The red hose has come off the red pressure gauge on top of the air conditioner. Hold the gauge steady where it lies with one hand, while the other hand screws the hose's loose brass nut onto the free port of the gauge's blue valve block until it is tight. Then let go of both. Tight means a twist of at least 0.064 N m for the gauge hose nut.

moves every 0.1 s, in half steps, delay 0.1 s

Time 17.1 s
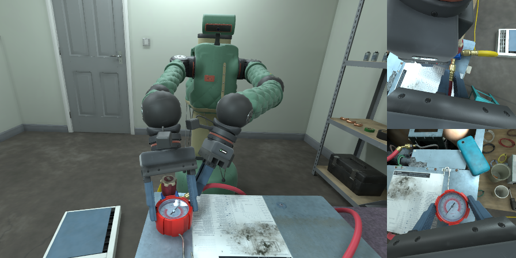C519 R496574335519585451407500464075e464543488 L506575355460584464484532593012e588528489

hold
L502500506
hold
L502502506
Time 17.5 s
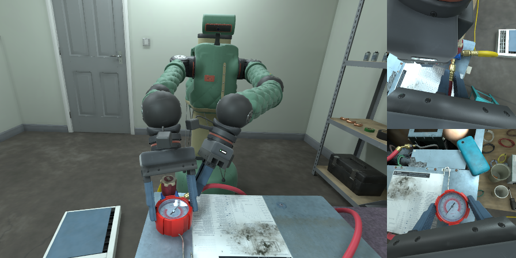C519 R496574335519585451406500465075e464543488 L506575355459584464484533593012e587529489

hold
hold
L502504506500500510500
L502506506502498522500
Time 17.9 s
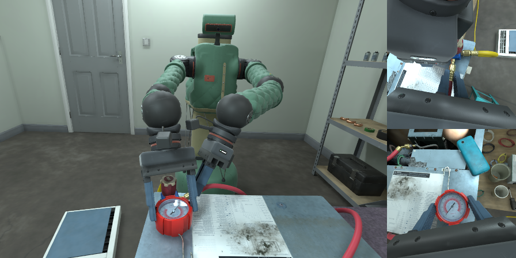C519 R495574335519585451406500465075e464543488 L506576355459584464484533593012e588529489

L504506505504498527500
R502494506 L504506505503500526500
L501506504503500526500
L501506504503498523500
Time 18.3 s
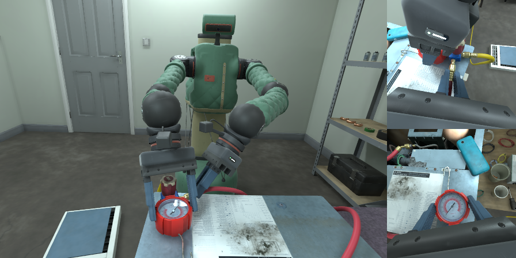C519 R495574335518585451406500465075e464543488 L506577355443574465476526594012e594535489

L500506503503498523500
R501494507 L500506503505500522500
L498506504505502519500
L495504504504500515500
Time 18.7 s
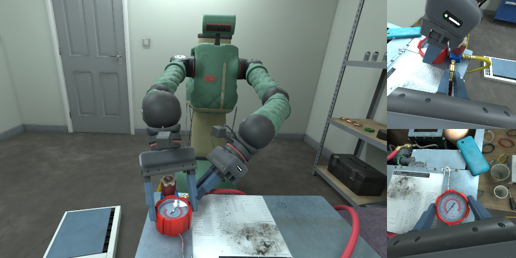C519 R495574335519585451406500465075e464543488 L505577355431564468472517594012e596541490

L495502504502500509500
R502494506 L495502504499500506500
L494500502
hold
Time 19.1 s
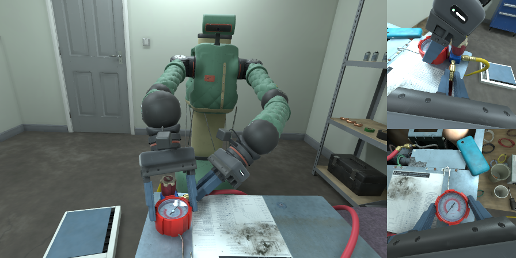C519 R495574335519585451407500464075e464543488 L505578355427560468471514595012e596544490

R504494507
hold
hold
L494498505
L494498505497500503500
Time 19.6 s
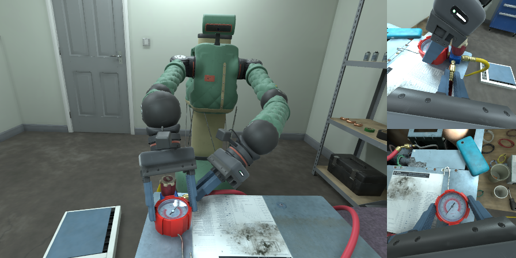C519 R495574335519585450407500464075e464543488 L505578355427560469471514595012e595543490

L495498507
hold
hold
L497496505498502501510
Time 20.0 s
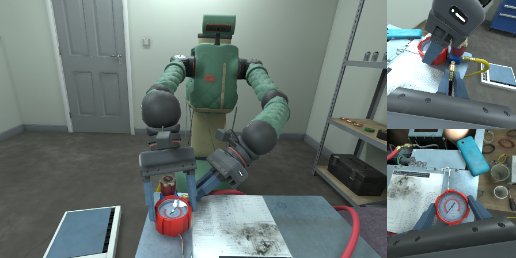C519 R495574335519585451407499464075e464543488 L504578355426559467470515594012e596544490

L499494506
L497494505500502500500
L495492504
L494488505502500499500
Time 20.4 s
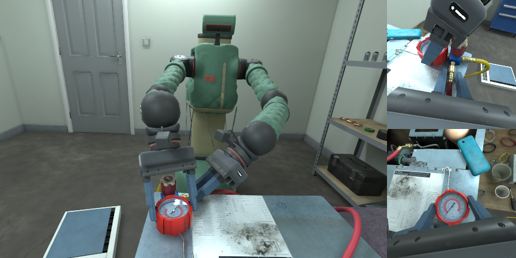C519 R496574336520585451407501464075e464543488 L504578355426560468471514595022e595544490

R499496506 L492488506
L491488505503500500500
L493490504504500499500
L494490508
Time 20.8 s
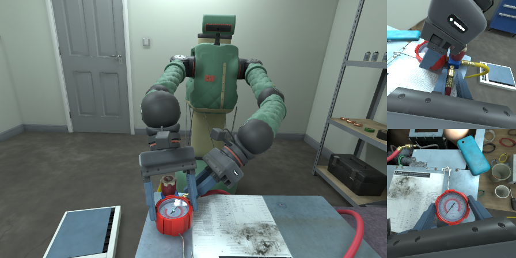C519 R496574336520585451407501464075e463544488 L501577354426560469471513595022e590541490

R501496504 L498492510499500498479
L504494507490500498500
R502496506 L502494506479500494500
L504496505465500490500
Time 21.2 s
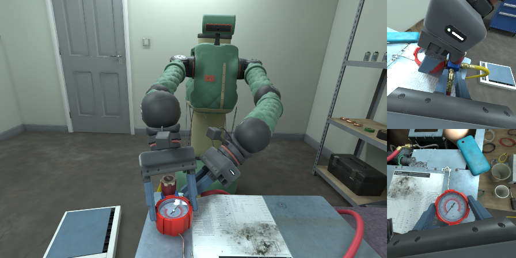C519 R496574336519585451407501464075e464543488 L500576354427561469472513595017e588540490

R501494504500500500500 L504496505456500487500
L504496505459500487500
L502496506471500490510
L502496506495500497506
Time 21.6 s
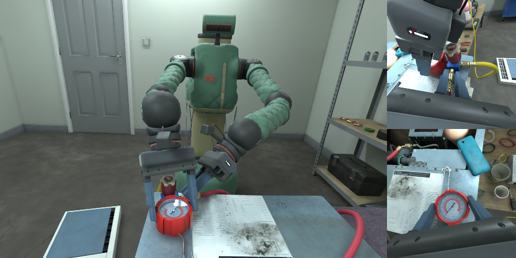C519 R496574336519585451407500464075e464543488 L499577354432555452474543586015e602547491

L504494505518500506500
R499496506 L504492505536500512500
L504490505545500514500
L502490506539502512500
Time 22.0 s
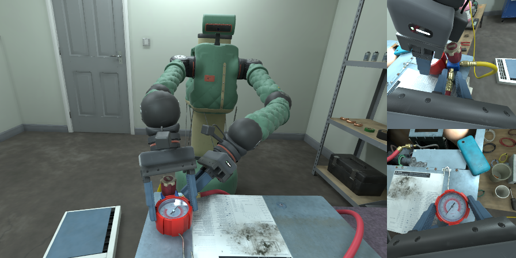C519 R496574336520585451407501464075e464543488 L500577354431557454473538588021e599545490

L503494510526502507479
L505494509502500499500
R502496506 L505494506479498494500
L507496505459498487500
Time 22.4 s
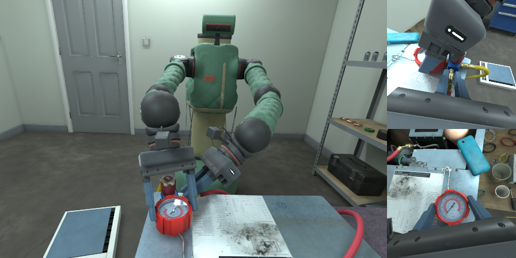C519 R495574336520585451407501464075e464543488 L500576354427561469472516595015e588540490

R504494505 L504496505446498482500
L504496505450500484500
R501494504 L502496506461500488510
R499494506 L502494506489500496506
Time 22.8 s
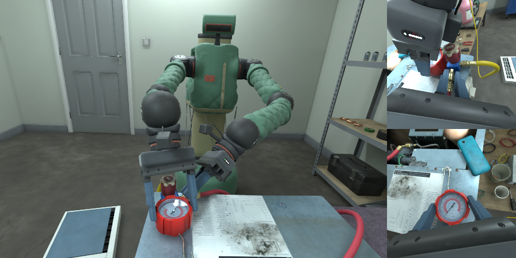C519 R496574336519585451407500464075e464543488 L499577354433555450474545585015e604547491

L501492504519502505500
L503492503541502513500
L505492503552500516500
L505492506548500515500
